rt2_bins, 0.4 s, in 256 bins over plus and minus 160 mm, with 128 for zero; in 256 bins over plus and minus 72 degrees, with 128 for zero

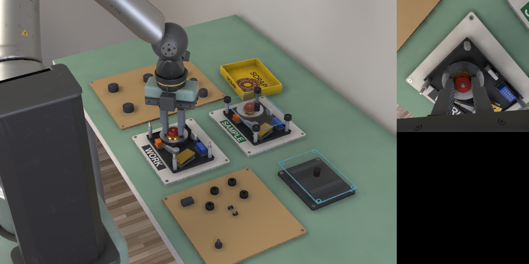R 232 -351 845, 0 1 -100, -63 -77 -1, 25. Base. Camera -770 94 1657, 71 -36 -60, -46 -89 -2

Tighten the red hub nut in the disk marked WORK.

0 128 128 129 128 128 128 175 128 128 128
